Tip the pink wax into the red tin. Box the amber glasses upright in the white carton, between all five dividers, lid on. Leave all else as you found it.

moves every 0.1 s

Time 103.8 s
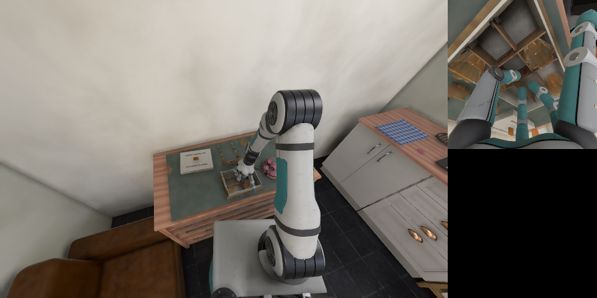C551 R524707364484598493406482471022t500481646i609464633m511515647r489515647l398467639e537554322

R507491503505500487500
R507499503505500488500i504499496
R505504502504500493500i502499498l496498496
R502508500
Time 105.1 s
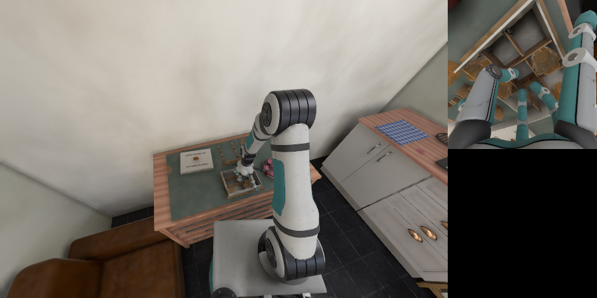C551 R527708366499600500404499471035t500474647i609465633m515520647r485521647l389464631e534554321

R503478505500507500500t500489500m507511500r493511500
R506472511500515500500t500489500m507509500r493509500
R509481519500525500500t500490500m506508500r494507500
R512493526500533500500t500493500m504505500
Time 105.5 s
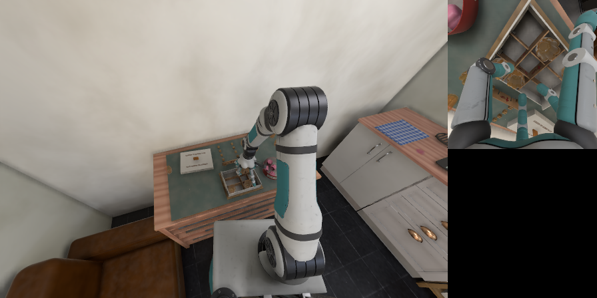C551 R530699373499600500400499500061t500462647i609465633m523531647r477531647l389464631e535550318

R513499530500536500500
R513499530500536500500
R512499528500536500500
R513499528500536500500
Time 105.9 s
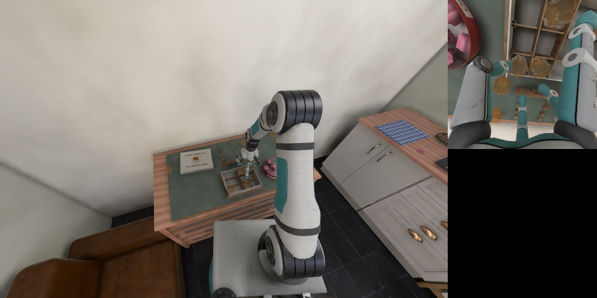C551 R535699386500600500415500553066t500459647i609465633m524533647r476533647l389464631e538555323

R513499529501536500500
R512500528501536500500
R511502526500533500500
R510504523500529500500
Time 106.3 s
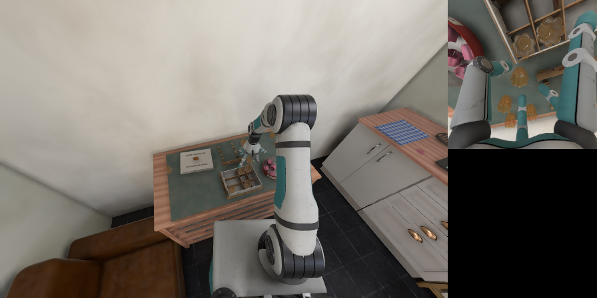C551 R540700399500600500453500588066t500459647i609465633m524533647r476533647l389464631e541561329

R507507515501519500500
R504509506501509500500
R502506501500504500500
R501502499500501500500
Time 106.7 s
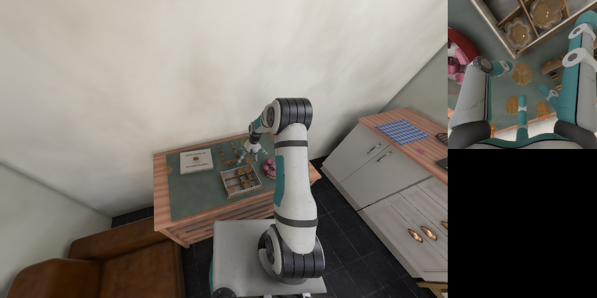C551 R541703402500600500466500594066t500459647i609465633m524533647r476533647l389464631e542566332

hold
hold
R501504499t500502500m499498500r501498500
R501509499t500505500m497496500r503495500
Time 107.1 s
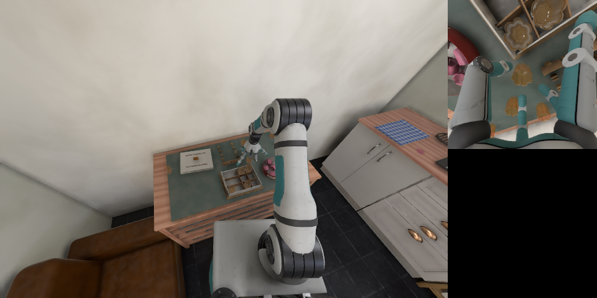C551 R541704402500600500466500594065t500459647i609465633m524533647r476533647l389464631e542566332

R501511499t500508500m495493500r505493500
R501509499t500510500m494491500r507491500
R501506499t500511500m493490500r507491500
R501504499t500511500m493491500r507491500
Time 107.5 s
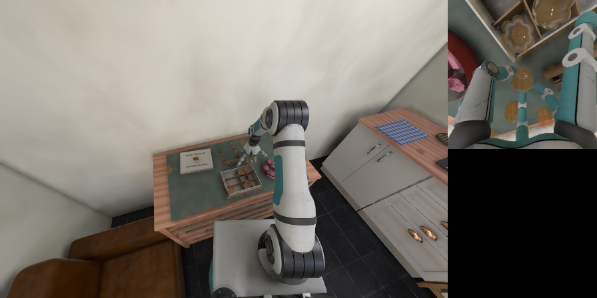C551 R542709402500600500465500594041t500472647i609465633m517523647r483523647l389464631e542569334

R501502499t500504498m497497498r503496498l499500499
R500501499t500508496i501500499m495494496r505493496l501501501
R500502499t500514492i498501502m492490493r508489493l504502504
R501501499i496501504m492489494l506502505
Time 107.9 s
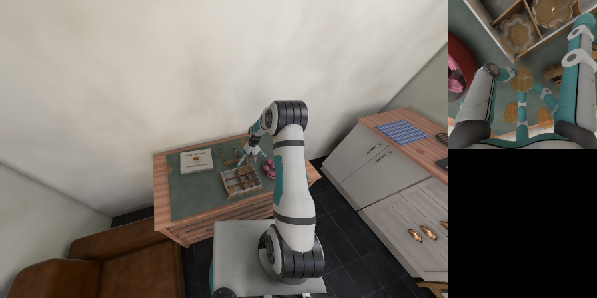C551 R541709402500600500465500594036t500474646i607465634m515521646r484521646l392465633e542570335

Rt500514493i495501504r508489494l506502505
R501498499i495501504l506502504
R501492499i495502503r508489494l505501503
R501484499i497501502l504501503
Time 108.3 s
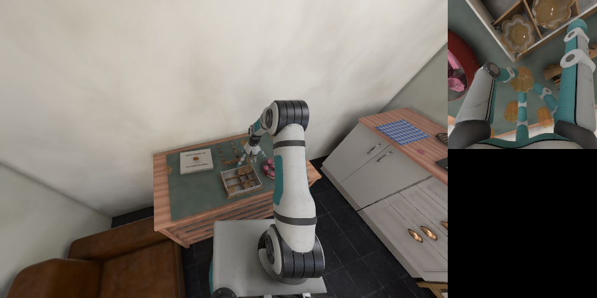C551 R542708402500600500465500594036t500474645i601467639m515521645r485521646l399467639e542569334

R501471498i498501502l506502504
R500461496500503500500i495502503
R496465487500514500500i497501502l502501501
R492475476500526500500i500500499l501500500
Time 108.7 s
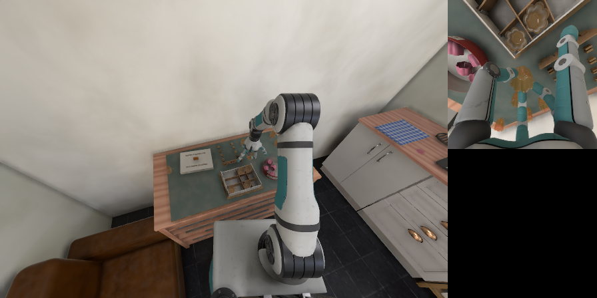C551 R540693398500600500480500598036t500474645i594470644m515521645r485521646l404469642e541559327

R491487469500534500500l501500501
R490496467500537500500l503501502
R489500466500537501500
R490499466500538501500l498500499
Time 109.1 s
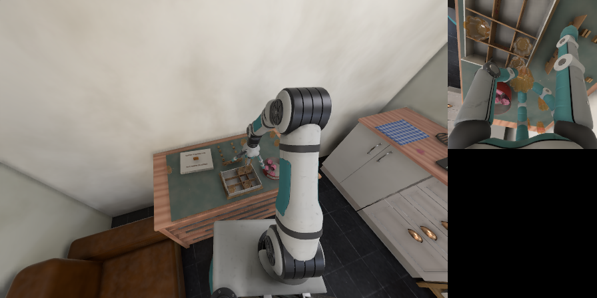C551 R536692386500600501528499596036t500474645i595469643m515521645r485521646l406469644e539551319

R490499465500538500500l498499499
R490499466499537500500
R491501468499535500500l497499498
R492503473500531500500
